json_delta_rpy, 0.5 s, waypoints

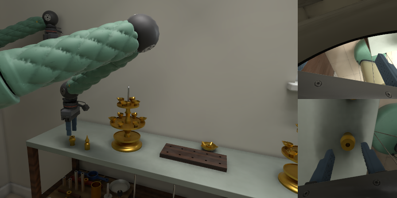R 507 103 77, 0 0 -100, -71 -71 0, 50. L 562 521 431, 0 0 -100, 0 -100 0, 110. Base. Camera 150 -852 500, 65 72 -24, 75 -66 6

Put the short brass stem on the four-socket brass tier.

{"right": {"position": {"x": 0.1, "y": -1.1, "z": -48.1}}, "left": {"position": {"x": 0.1, "y": -0.1, "z": 0.0}}, "base": {"forward": 0.0, "left": 0.1, "turn_left": 0.0}}
